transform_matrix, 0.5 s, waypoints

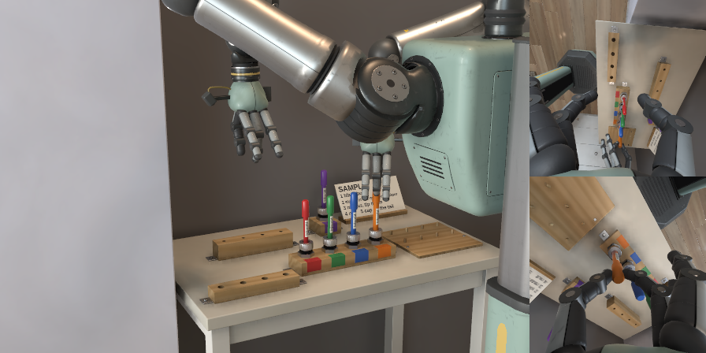R 480 -37 166, -8 4 -100, -82 57 9, 11, tips 0 -15 144, 23 77 145, 0 13 145, -23 85 142. L 449 300 299, -5 1 -100, 100 0 -5, 59, tips 0 39 144, 23 -103 129, 0 -38 147, -23 -102 129. Base. Camera -890 857 647, 88 -39 -27, -41 -91 -2
right matrix: -0.568 -0.820 -0.078 0.480 -0.823 0.566 0.040 -0.037 0.012 0.086 -0.996 0.166; gripper: 0.011; thumb: 0.000 -0.015 0.144; index: 0.023 0.077 0.145; middle: 0.000 0.013 0.145; ring: -0.023 0.085 0.142
left matrix: -0.003 0.999 -0.046 0.449 1.000 0.004 0.009 0.300 0.009 -0.046 -0.999 0.299; gripper: 0.059; thumb: 0.000 0.039 0.144; index: 0.023 -0.103 0.129; middle: 0.000 -0.038 0.147; ring: -0.023 -0.102 0.129
base: 0.000 0.000 0.000

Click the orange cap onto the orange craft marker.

right matrix: -0.568 -0.820 -0.077 0.479 -0.823 0.566 0.040 -0.037 0.011 0.086 -0.996 0.156; gripper: 0.000; thumb: 0.000 0.014 0.127; middle: 0.000 -0.029 0.116
left gripper: 0.060; thumb: 0.000 0.039 0.145; ring: -0.023 -0.102 0.130
